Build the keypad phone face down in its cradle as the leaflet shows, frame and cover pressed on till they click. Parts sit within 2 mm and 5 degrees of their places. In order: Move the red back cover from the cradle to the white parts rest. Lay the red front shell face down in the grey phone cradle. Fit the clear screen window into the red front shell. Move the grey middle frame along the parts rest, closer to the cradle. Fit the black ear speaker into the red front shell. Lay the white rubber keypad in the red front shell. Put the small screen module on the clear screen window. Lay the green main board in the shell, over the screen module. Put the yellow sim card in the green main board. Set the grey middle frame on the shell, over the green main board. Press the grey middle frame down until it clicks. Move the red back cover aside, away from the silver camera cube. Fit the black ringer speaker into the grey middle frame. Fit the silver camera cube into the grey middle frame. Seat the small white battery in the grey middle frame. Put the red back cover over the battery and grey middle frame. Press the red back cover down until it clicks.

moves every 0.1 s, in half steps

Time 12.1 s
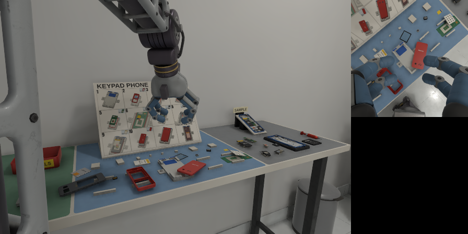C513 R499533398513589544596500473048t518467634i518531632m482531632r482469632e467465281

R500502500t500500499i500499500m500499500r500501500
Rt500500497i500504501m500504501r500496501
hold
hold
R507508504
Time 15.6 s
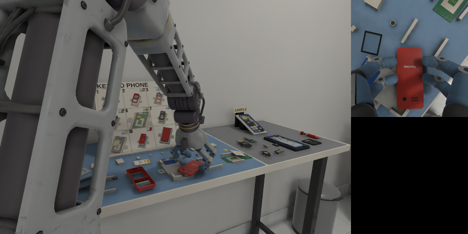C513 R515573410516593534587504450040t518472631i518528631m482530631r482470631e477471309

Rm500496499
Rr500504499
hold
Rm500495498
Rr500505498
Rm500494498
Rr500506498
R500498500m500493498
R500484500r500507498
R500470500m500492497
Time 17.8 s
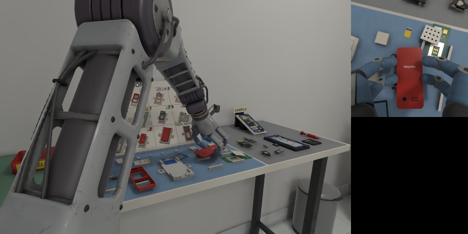C513 R535569434538587531564500423040t518472631i518528630m482530631r482470631e483481330

R500514500r500513495
hold
Rm500486495r500514495
Rr500514494
Rm500485494r500515494
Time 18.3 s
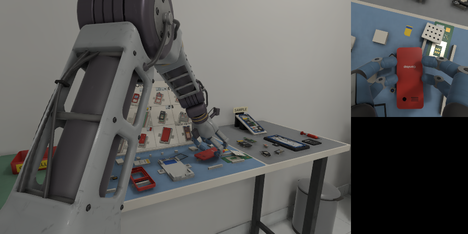C513 R535571434538587531564500423040t518472631i518528630m482530631r482470631e483482331

R500504500
R500508500
R500510500m500484494r500516494
R500510500r500516493
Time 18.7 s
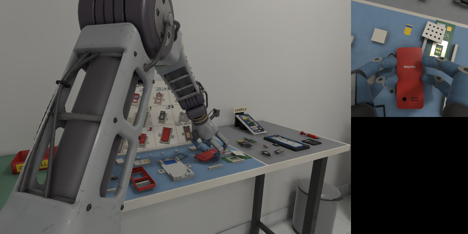C513 R535573434538587531564500423040t518472631i518528630m482530631r482470631e483482331

R500510500m500483493
R500500500r500517493
hold
Rm500482493r500518493
Rr500518492
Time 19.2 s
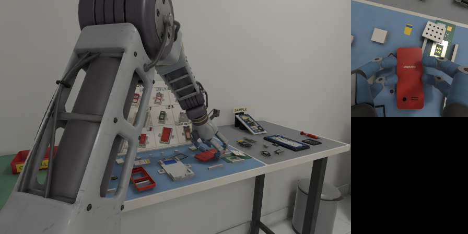C513 R535573434538587531564500423040t518472631i518528630m482530631r482470631e483482331

hold
Rm500481492r500519492
Rt500497500i500503500m500484493r500516493
Rt500493503i500507503m500487497r500513497
Rt500493504i500507505m500489500r500512500
Rt500496503i500505504r500511500
Rm500491501r500510500
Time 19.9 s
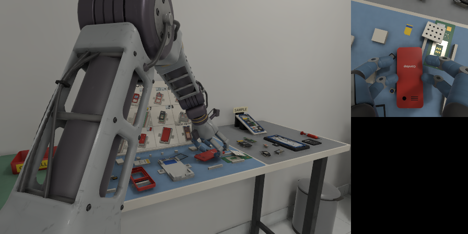C513 R535572434538587531564500423054t518465635i518535635m482530633r482470633e483482331

Rm500492500r500508499
Rm500493500r500507499
Rm500494500r500506499
Rm500496500r500505499
Rm500497500r500504499
Rm500498500r500503499
Rm500499500r500502500
Rm500500501r500501500
Rm500502501r500499500
Rm500503501r500498500
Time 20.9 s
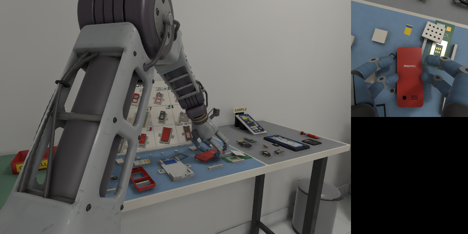C513 R535572434538587531564500423054t518465635i518535635m482529634r482470634e483482331

Rm500504501r500497501
R500502500m500504501r500496501
Rm500504501r500496501
Rm500502500
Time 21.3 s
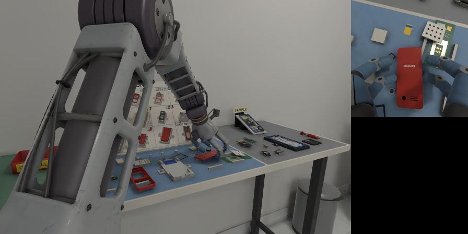C513 R535572434538587531564500423054t518465635i518535635m482534635r482467635e483482331

Rr500498500
hold
hold
R500492500t500502497i500498497m500498497r500502497
R500484500t500502499i500496499m500497499r500503499
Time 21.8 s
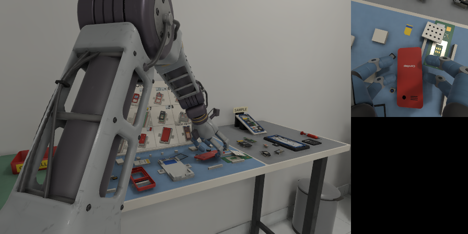C513 R535571434538587531564500423051t518466633i518534634m482533634r482466634e483482331

R497476498t500501499i500499499m500500499r500501499
R487470490t500500501i500498500m500499500r500502500
R463464472500490504500t500503500i500495499m500495499r500505499
R438466456499478509500t500500499i500500498m500500498r500500498
